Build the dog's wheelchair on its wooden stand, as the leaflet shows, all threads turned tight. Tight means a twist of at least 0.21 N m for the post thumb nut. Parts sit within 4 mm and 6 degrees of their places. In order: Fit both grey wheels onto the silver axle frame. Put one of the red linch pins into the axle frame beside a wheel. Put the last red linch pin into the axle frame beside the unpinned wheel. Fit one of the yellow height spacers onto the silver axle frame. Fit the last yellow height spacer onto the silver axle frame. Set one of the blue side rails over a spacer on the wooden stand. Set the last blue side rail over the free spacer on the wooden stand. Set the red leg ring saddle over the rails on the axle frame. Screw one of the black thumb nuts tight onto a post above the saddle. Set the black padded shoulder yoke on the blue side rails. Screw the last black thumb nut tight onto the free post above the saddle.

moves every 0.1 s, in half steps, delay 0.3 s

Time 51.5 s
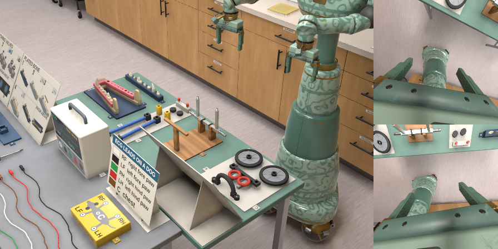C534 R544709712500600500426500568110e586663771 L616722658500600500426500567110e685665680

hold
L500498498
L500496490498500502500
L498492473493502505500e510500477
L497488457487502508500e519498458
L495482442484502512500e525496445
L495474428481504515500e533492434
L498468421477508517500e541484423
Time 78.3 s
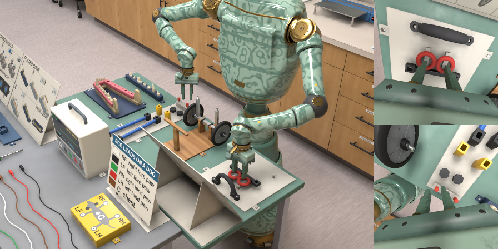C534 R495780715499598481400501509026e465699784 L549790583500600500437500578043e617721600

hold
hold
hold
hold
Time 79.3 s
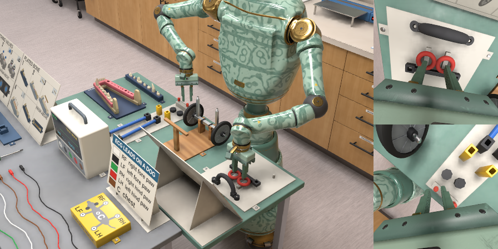C534 R495783716501597475400500497026e466697788 L549790583500600500437501578043e617721600

R481496469e486502473
R479498464
R476498460
R481502467
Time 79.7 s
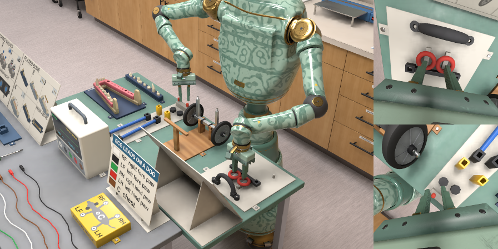C534 R491780710501597475400500497026e464698784 L549790583500600500437501578043e617721600

R485504477
R492514489
R497522495
R502516498
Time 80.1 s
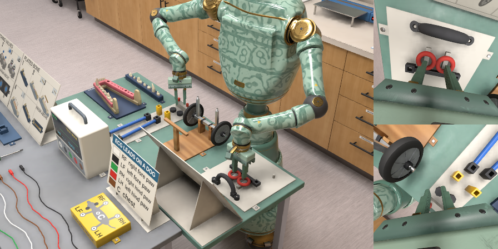C534 R487780703501597475400500497026e462699778 L549790583500600500437501578043e617721600

R500506500
hold
hold
hold
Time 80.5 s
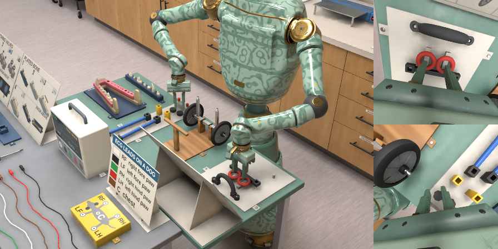C534 R486783700501597475400500497026e462701776 L549790583500600500437501578043e617721600

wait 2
R496490501500498500500
R490484500500494500500
R482482497500484500500
R474486496500474500500
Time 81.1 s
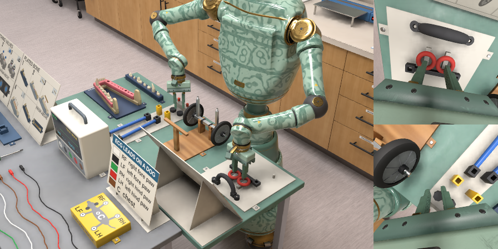C534 R486783700501597475400500496026e462701776 L549790583500600500437501578043e617721600

R470490497500466500500
R468496499500462500500
R474498498498466500500
R478498499498470500500
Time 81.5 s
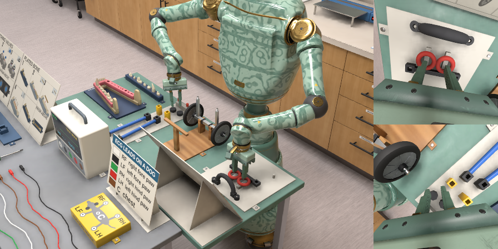C534 R482780700504597475401500485026e461698777 L549790583500600500437501578043e617721600

R472498498500464502500
R466500499500456502500
R470502497500464500500
R480506499500480500500
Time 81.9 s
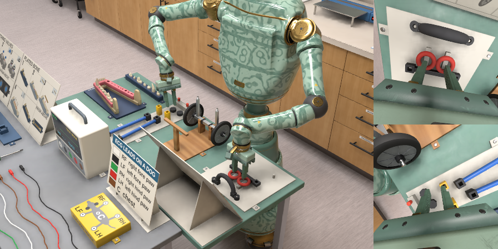C534 R475779699511596476409500458026e460696777 L549790583500600500437501578043e617721600

R490514500500490500500
R498520502
R500516500
hold
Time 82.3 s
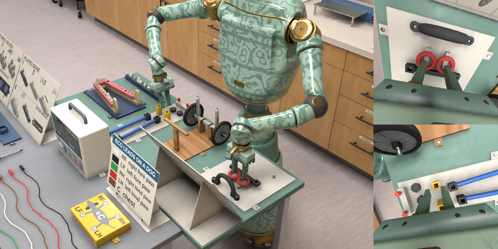C534 R470781699516596479421500439026e459695775 L549790583500600500437501578043e617721600

hold
hold
hold
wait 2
R490484498
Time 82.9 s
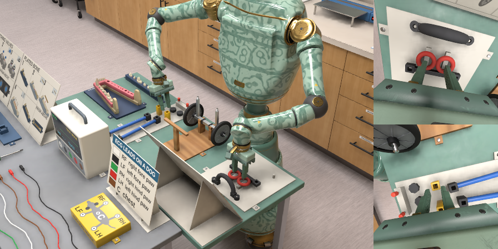C534 R470783699517596479421500438026e459697774 L549790583500600500437501578043e617721600

R473470494
R439468486
R408476481
R396486477
R398496478
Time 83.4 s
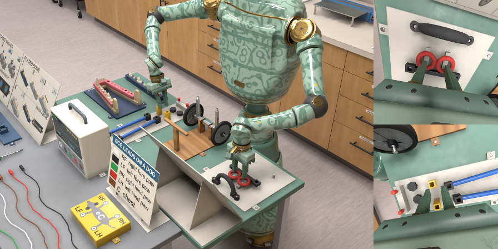C534 R467780698516596479421500438026e459695774 L549790583500600500437501578043e617721600

R420502483500500502500
R443506489
R465514492
R480520497
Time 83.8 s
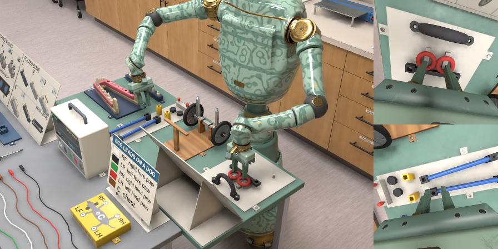C534 R446777694517596479422501438026e457695768 L549790583500600500437501578043e617721600

R490524498
R494524499e500506488
R498516500
hold
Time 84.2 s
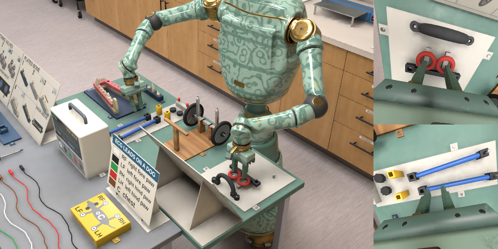C534 R437780692517596479421500438026e457698763 L549790583500600500437501578043e617721600

R502500502
hold
hold
hold
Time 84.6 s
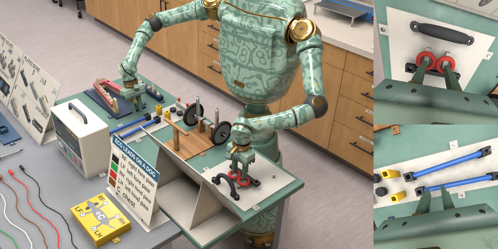C534 R436783691516596479422500438026e457699761 L549790583500600500437501578043e617721600

hold
R500478500
R502454500500498500500
R510422500500492500500
R521404497500480500500
R529420497500456500500
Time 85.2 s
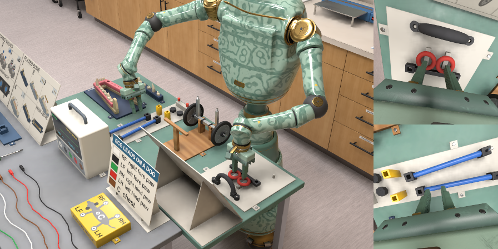C534 R436781691516596479421500438026e456698762 L549790583500600500437501578043e617721600

R535452495500434498500
R533478495500432498500
R525490496500442500500
R521496497500454500500
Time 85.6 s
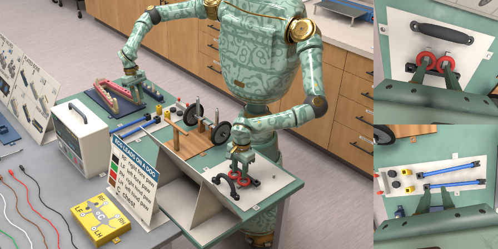C534 R440764691519597482433499426026e456691765 L549790583500600500437501578043e617721600

R518498499500460500500e497498481
R520504499502452500500e498500477
R527512496502438500500e497508467
R533534497500432498500
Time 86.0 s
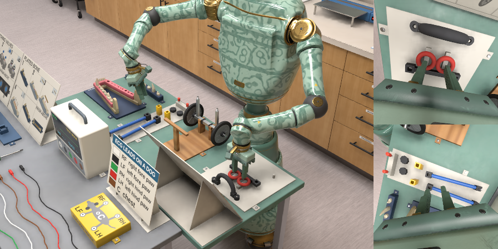C534 R446761690525597492471499404026e455691761 L549790583500600500437501578043e617721600

R531556497500436498500
R523574498500456500500
R514580500500480502500
R508564501
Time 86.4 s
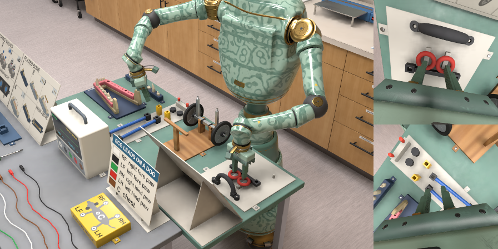C534 R452765690526597503514500401026e455693755 L549790583500600500437501578043e617721600

R502540500500498500500
R500516500
R500504500
hold
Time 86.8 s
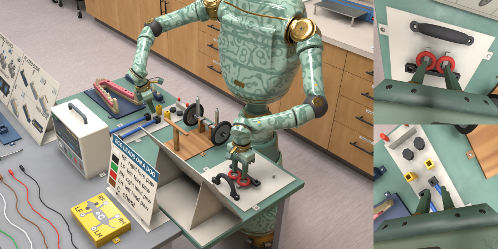C534 R455781690525597509534500406026e457702750 L549790583500600500437501578043e617721600

hold
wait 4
R517490511500508500500
R533482521500520500500
R548482532500544500500
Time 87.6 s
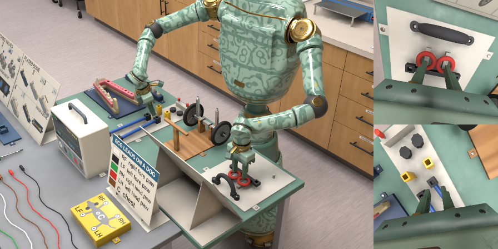C534 R455783689525596509535500406026e457703749 L549790583500600500437501578043e617721600

R559486538500566500500
R562492540500580500500
R558498540500584498500
R555498537498584498500
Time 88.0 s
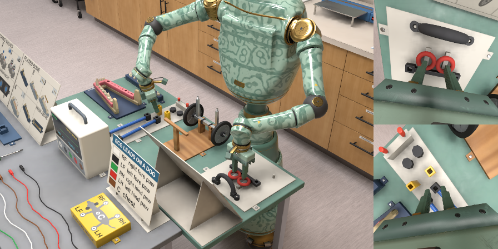C534 R461780693525597505518500402026e457701757 L549790583500600500437500578043e617721600

R553498535498584500500
R554500533500584500500
R555500533500584498500
R555500535500584498500
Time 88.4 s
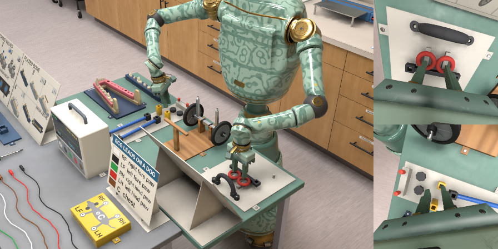C534 R473779702524597489459500409026e460697774 L549790583500600500437500578043e617721600

R553500535500582500500
R548500532500572500500
R539500524500556500500e506500513
R529502519500536500500
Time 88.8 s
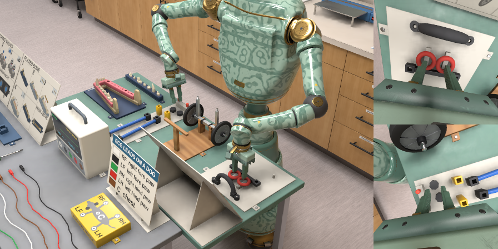C534 R483780708514597478417500444026e464695785 L549790583500600500437500578043e617721600

R520504513500522500500
R515516510500512498500
R509522506
R504516503500502500500
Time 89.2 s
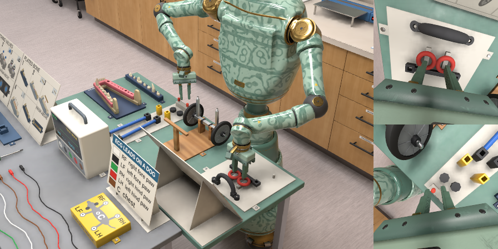C534 R493780715502597474400499491026e466696789 L549790583500600500437501578043e617721600

hold
hold
R500500500
hold
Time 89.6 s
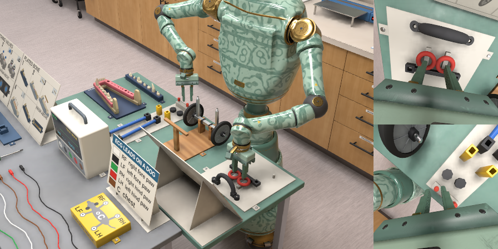C534 R495783716501597474400500496026e467698788 L549790583500600500437501578043e617721600

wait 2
R500510500
R500520500
R500524500
R500526502
